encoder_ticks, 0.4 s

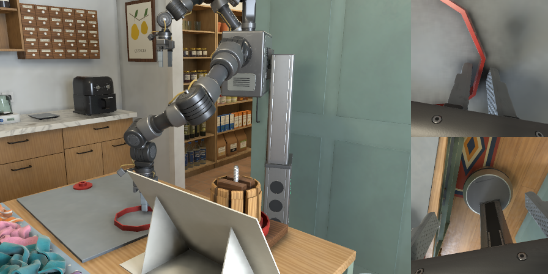R joints 148 -5 -132 100 -31 50 -160, 448 -10 521, 0 0 -100, 0 -100 0, 110. L joints 6 66 -32 89 -65 -23 97, 313 552 29, 0 0 -100, 9 -100 0, 20. Torso joints 908. Base. Camera -219 1647 563, 26 -94 -22, -96 -27 0
3736,1986,543,3191,1698,2612,232,110,2120,2801,1682,3056,1312,1786,3147,20,908,0,0,2048

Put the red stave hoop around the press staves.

3736,1987,543,3191,1698,2612,232,110,2118,2804,1683,3061,1311,1786,3151,0,908,0,0,2048
